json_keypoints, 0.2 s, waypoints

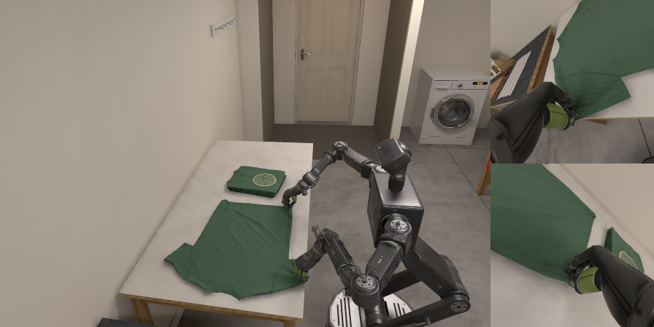R 499 -231 33, 0 0 -100, 100 -5 0, 0, tips 15 48 120, 24 57 125, 3 57 125, -13 53 122, -28 54 109. L 404 253 34, -3 0 -100, -91 -42 3, 0, tips 15 -48 121, 19 -59 126, 4 -57 125, -12 -52 122, -27 -53 109. Base. Camera 401 1320 1201, 19 -85 -49, -98 -18 -6
{"right": {"points": [498.9, -230.4, 152.5, 489.0, -230.3, 32.5, 509.0, -231.2, 32.5], "thumb": [14.6, 48.4, 120.4], "index": [23.6, 56.9, 124.9], "middle": [3.3, 57.3, 124.7], "ring": [-12.5, 52.6, 122.0], "little": [-27.8, 54.1, 109.2]}, "left": {"points": [407.4, 254.0, 153.7, 395.0, 249.3, 34.0, 413.2, 257.6, 33.5], "thumb": [15.1, -48.3, 120.8], "index": [19.1, -58.8, 125.9], "middle": [3.6, -56.7, 124.7], "ring": [-12.4, -51.8, 121.9], "little": [-27.5, -53.0, 109.4]}, "base": [0.0, 0.0, 0.000]}

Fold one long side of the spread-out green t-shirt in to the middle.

{"right": {"points": [491.0, -232.8, 151.5, 477.8, -232.3, 31.8, 497.8, -233.0, 31.2], "thumb": [19.4, 71.4, 107.3], "index": [19.7, 40.0, 117.0], "middle": [4.3, 47.6, 120.4], "ring": [-12.5, 52.5, 122.0]}, "left": {"points": [398.9, 255.3, 152.3, 379.4, 247.8, 33.7, 397.6, 255.9, 31.9], "thumb": [19.1, -71.8, 107.5], "index": [19.4, -37.8, 116.5], "middle": [4.4, -48.0, 120.5], "ring": [-12.4, -52.3, 121.8], "little": [-27.4, -52.9, 109.4]}}
